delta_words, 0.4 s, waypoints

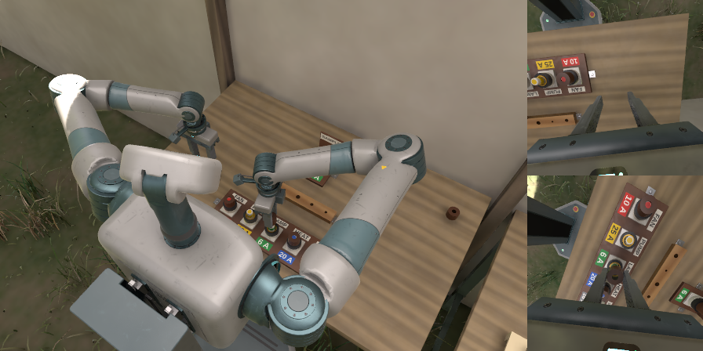R -29 1180 664, 0 100 0, 30 0 95, 36. L -250 1164 881, 0 100 0, -85 0 53, 59. Base. Camera 1292, -4 82 57, 100 4 0

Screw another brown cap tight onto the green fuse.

R down 7 ccw 2 close 35 L right 0 tipaway 0 B500500500
